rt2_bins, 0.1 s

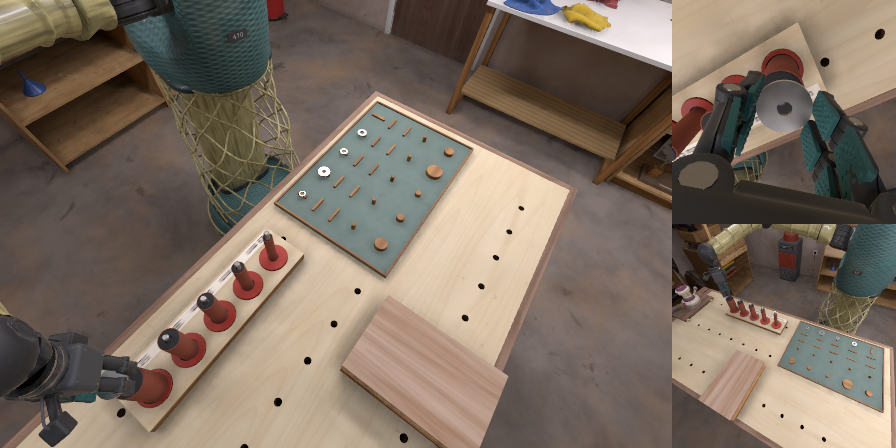R 813 -618 1094, 0 0 -100, -49 -87 0, 47. Base. Camera 1072 -382 1697, -37 35 -86, 63 78 4

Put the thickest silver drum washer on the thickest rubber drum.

0 128 129 127 128 128 128 171 128 128 128
